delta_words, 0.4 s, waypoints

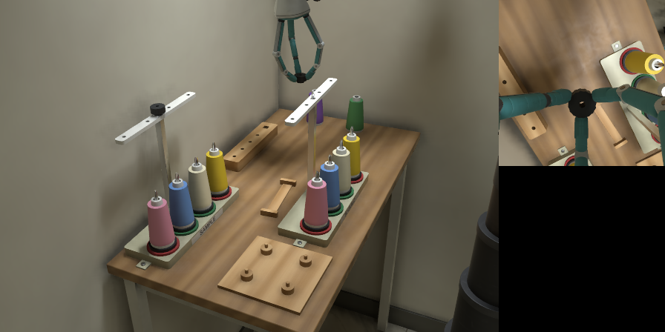R 104 463 1240, 13 99 0, 10 -2 -99, 24, tips 0 -19 198, 16 9 199, -16 8 199. Base. Camera 714, -2 50 87, 100 4 0

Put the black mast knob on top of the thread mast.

R right 3 up 66 near 35 ccw 19 close 15t500507498i489494496m510495496 B500500500
